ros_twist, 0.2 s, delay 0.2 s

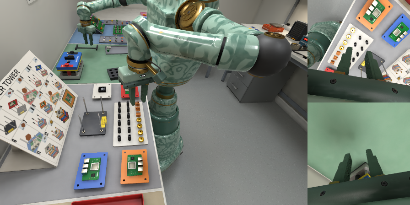R 432 -442 984, 0 0 -100, -78 63 -1, 31. L 292 391 1125, 0 -1 -100, 98 19 0, 28. Base. Camera 407 806 1488, -29 -70 -65, -95 31 9

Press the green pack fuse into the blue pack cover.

right_twist: {linear: {x: -0.168, y: -0.124, z: -0.066}, angular: {x: 0.02, y: 0.00, z: -0.42}}
right_gripper: {position: 0.032}
left_twist: {linear: {x: 0.000, y: 0.000, z: 0.000}, angular: {x: 0.00, y: 0.00, z: 0.00}}
left_gripper: {position: 0.028}
cmd_vel: {linear: {x: 0.000, y: 0.000}, angular: {z: 0.00}}
